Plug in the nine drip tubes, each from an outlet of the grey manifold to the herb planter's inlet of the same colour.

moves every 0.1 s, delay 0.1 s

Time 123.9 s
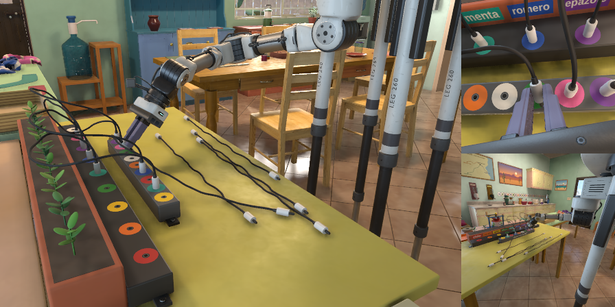C522 R433593490447574458437500578014e506543595

R503505501
R503504500
R504504499
hold
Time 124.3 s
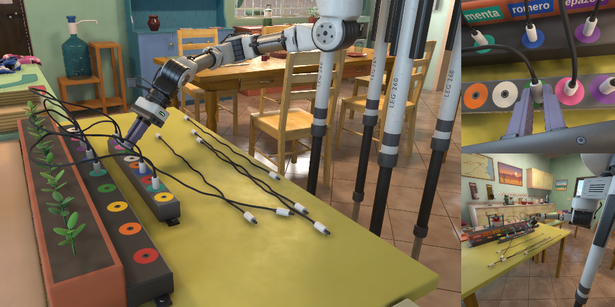C522 R434593490447574458437500578014e506543595

R503505498
hold
R503504497
R503504496
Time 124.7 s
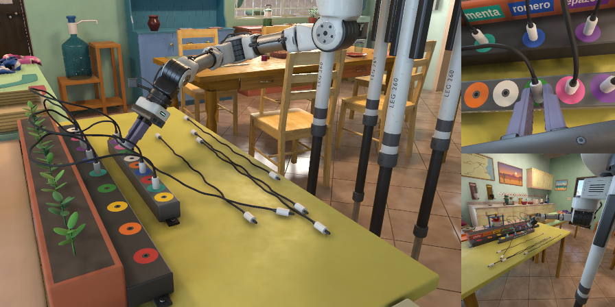C522 R434593490447574458437499578014e506543595

R504504496
hold
R501504497
hold
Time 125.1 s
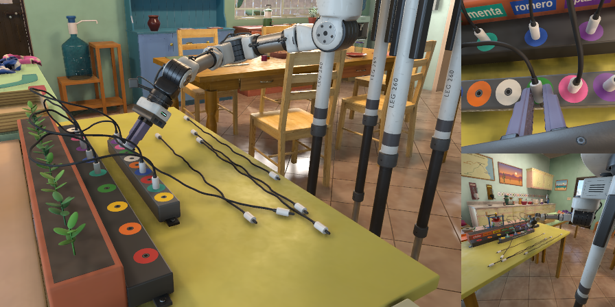C522 R435593489447574459437499578014e506543595

R501504496
hold
R500504497
R500504497
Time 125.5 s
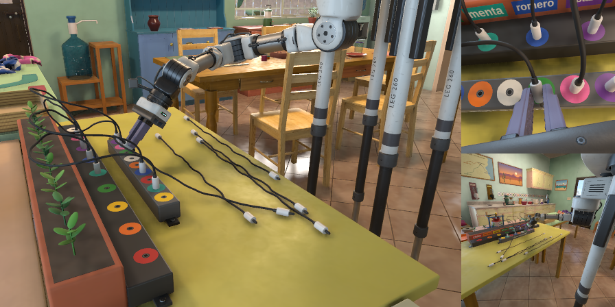C522 R435593488448574459437499578014e506543594

R499504496
hold
hold
R499504498
hold
